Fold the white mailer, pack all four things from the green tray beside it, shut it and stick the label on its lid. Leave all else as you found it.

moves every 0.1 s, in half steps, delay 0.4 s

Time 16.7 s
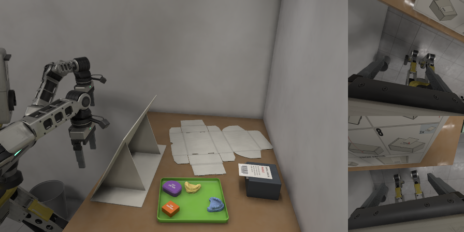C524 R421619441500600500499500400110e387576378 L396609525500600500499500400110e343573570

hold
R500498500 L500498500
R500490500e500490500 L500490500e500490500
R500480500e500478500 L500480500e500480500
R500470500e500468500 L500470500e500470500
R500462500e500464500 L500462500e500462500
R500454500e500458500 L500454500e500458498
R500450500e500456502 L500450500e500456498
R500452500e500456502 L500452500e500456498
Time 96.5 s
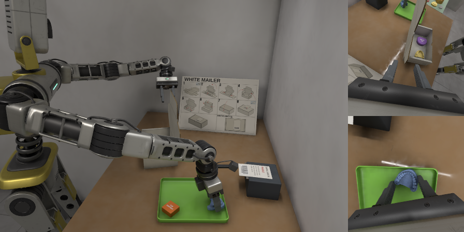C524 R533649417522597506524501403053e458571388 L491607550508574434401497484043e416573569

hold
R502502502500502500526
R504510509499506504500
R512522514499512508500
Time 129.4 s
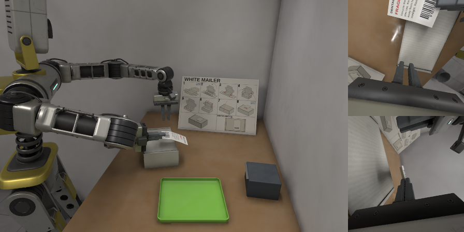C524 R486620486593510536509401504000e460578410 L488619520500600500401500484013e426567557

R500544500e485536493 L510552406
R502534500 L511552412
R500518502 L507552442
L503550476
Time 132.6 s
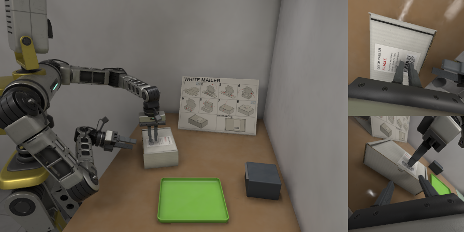C524 R454636491593533518537432436066e423627412 L473634496500600500401500484013e428577552

R507516518541526528508 L500460510500500500503
R505514517541524528500 L495438526500500500503
R504512513532518522500 L495436550500500500515
R503506507516510511500 L500446573
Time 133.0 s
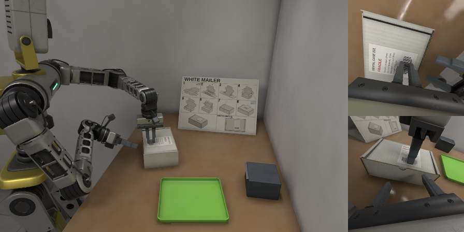C524 R454639494586549514533465412082e416630417 L472636496500600500401500484013e427578552

L501466567
L501486535
hold
hold
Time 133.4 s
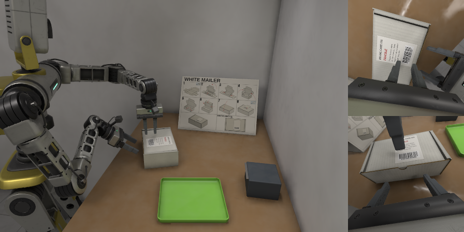C524 R455643497578561515520498402090e410632421 L471625501500600500401501484030e426572557

L500500500
R510500502 L506502523489490494500
R526504505 L515504562469472482500
R537506507 L521504594452460473504
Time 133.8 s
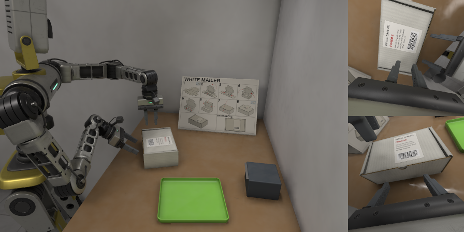C524 R455643498577562515519500402090e410632421 L472620510500600500401500484030e422570563

R544504506500502500500 L523502604449456470500
R553502502500506500500 L525500603448456472500e385520572
R563500502500508500500 L527498603448456472500e392514555
R569500503500510500500e533484519 L526498607449456470504
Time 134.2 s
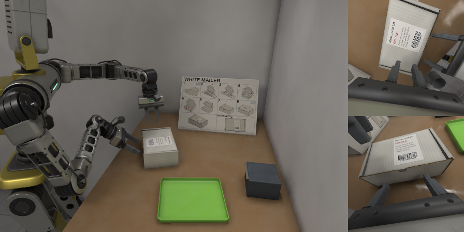C524 R458643498577562515519500402090e411631421 L473620516507599490403504475030e416572570

R573500502500512500500e535480521 L526496609449456470500
R577500502500512500500 L529494605449456470500
R577500502500510500500 L533492596449456468500
R571500501500510500500 L535492584451456468500
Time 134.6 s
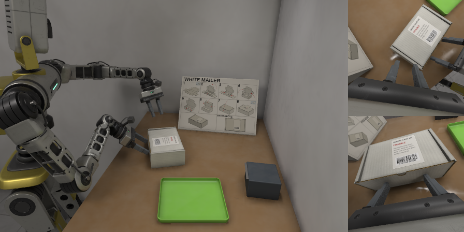C524 R469644499578562512515500401090e415629424 L479620539536585461419507442034e392577586

R563500502500510500500 L539490575451456470500
R547500501 L543490565449456470500
L544490559449456470500e499584461
R494496499 L542488557449456470500e507602442
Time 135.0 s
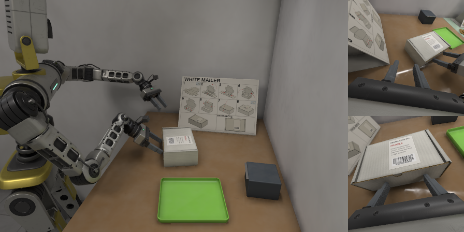C524 R485644499578562505507500400090e422625429 L485619561567555450443496418038e376581590

R467492500 L539488560449456470500e521608425
R463492501 L529494548460466476500e523584431
L514498523480482488500e513540462
R496500499500502500500
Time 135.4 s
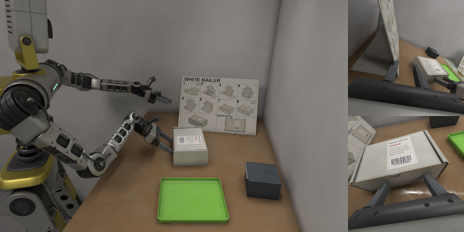C524 R495644500578562502503500400090e426621433 L493617576590520462469473409038e373595585

R500500500
hold
L500500498
R497494493 L507500497
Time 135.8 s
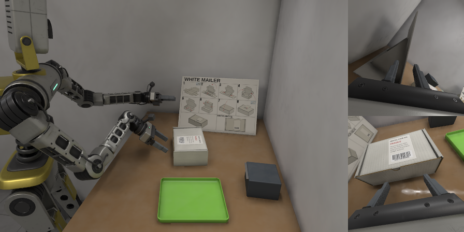C524 R490642500579562502503500400090e424623432 L499616586599498483484451414038e377611572

R491466464 L534498494
R485438428e509512441 L565498488500500500496
R488436402499498504500e513510423 L580496485
R497450389498496510500 L578496486500500500487
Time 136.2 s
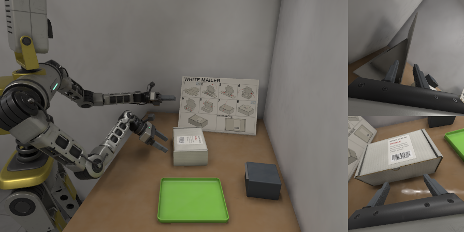C524 R490642500579562501502500400090e424623432 L499616586599497483484451414038e377612572

R504468383499496514500 L559498489
R509480380499496516500 L538500493500500502493
R511484378497496516500 L517500497
R511484378497496516500e499486408 L504498499500500500482
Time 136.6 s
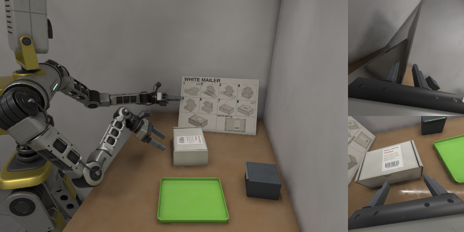C524 R487632486578563502503500400090e425625422 L511615584599497483484451414034e389610569

R511484378497496516500e497482408 L500500500
R511484378499496516500e492478413
R511484380499496516500e487476416
R511484380497496516500 L500498500
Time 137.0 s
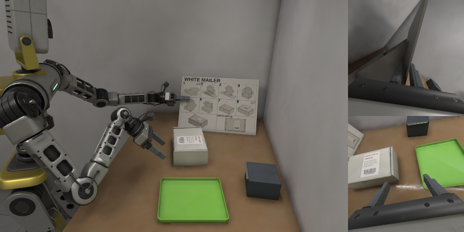C524 R489626461570571504506500400090e425625403 L520615582598497483484451414018e400607565

R511484380497496516500 L500482502
R511486380499496518500 L500464502
R511484380499496516500 L500444502
R509484380497496516500 L498438498
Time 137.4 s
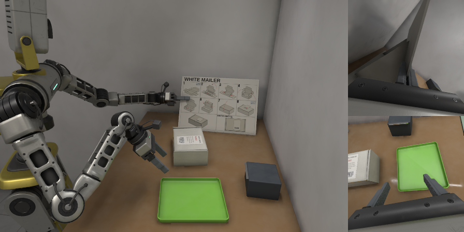C524 R491623434561579506510500400090e423621383 L520615582598497483484451415003e400607565

R509484380497496516500 L498458498499500494500
R509484388499496516500 L500482498
R505490430e494466468
L500496500499500496500
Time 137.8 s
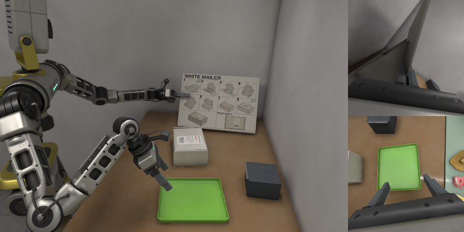C524 R493619408551586507514500401090e419613368 L520609583599499483485451414003e398605568

hold
hold
hold
R500500500 L498496498
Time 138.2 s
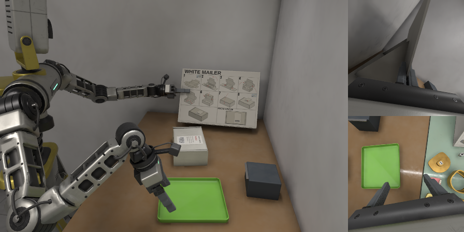C524 R495616386542591508517501401090e416605358 L520604582599498483484451414003e397603570

L494480491499508496500
L483450474499524496500e490472529
L473430458501536496500e489462537
L465432450501542496500e495468526
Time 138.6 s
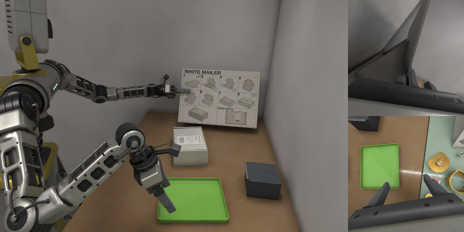C524 R495616386542591507516500401090e416605358 L520604583599498483484451414003e397603570

L462452444499546496500e502478511
L456474441499546496500e508490501
L451494436499548496500
L448498433499550496500
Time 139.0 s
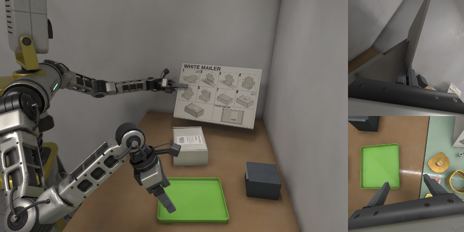C524 R495616386542590507516500401090e416605358 L516594576593498464467451419003e396598575

L442498428499550496500
L439498423498548498500
L436498421498548498500
L434498420496548497500
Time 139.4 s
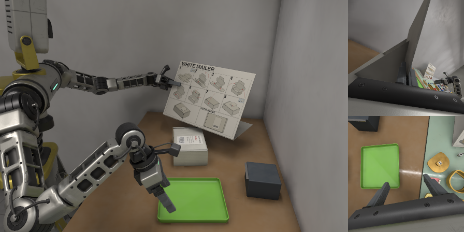C524 R495616386542590507516500401090e416605358 L506590563573498432440452437003e397594576

L432498420496546497500
L431500422498542498500e496508497
L431498424498540498500
L431498424496538499500
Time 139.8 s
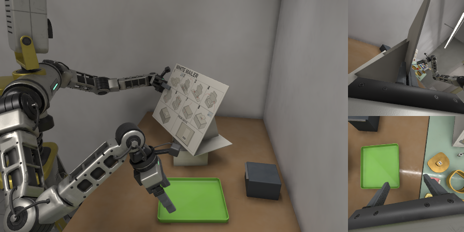C524 R495616386542590507516500401090e416605358 L492590546543498410420452463003e400594575

L435502424496534499500
L438510431498530500500
L443530436498526500500
L448554441496524501500e492528486
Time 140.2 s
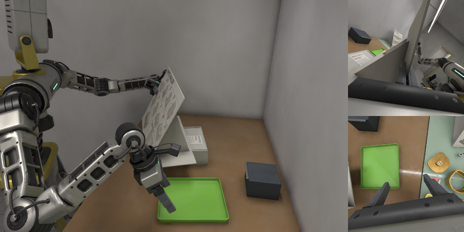C524 R495616386542590507516500401090e416605358 L477590529511499401412453491003e400595574

L463574458496518501500
L483582482
L497576495
L500558500
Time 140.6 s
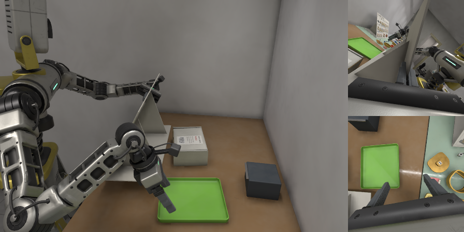C524 R495616386542590507516500401090e416605358 L464594514489499401412453510003e398600572

L500536500
L500520500
L500510500499500504523
hold
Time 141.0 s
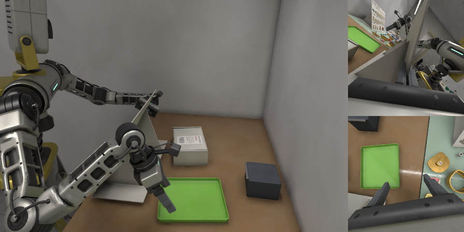C524 R495616386542590507516500401090e416605358 L461611511484499401413453515003e398606568

hold
hold
L502500511500500498504
L505500529
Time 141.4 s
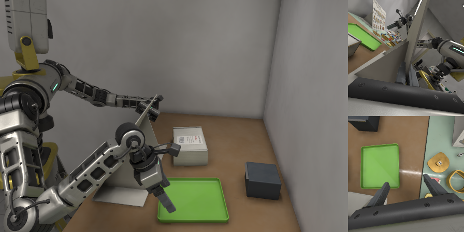C524 R495616386542590507516500401090e416605358 L461615511484497401414451515021e398607566

L508500552500500500506
L513502572
L514502578500500500514
L512502576
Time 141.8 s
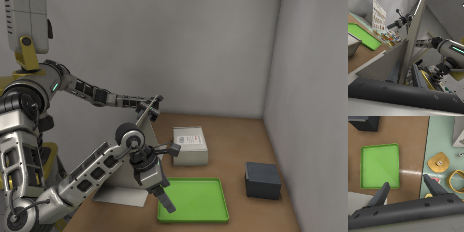C524 R495616386542590507516500401090e416605358 L461615512484497401414451515030e398607566

L510502557
L503500527
L499500504
hold
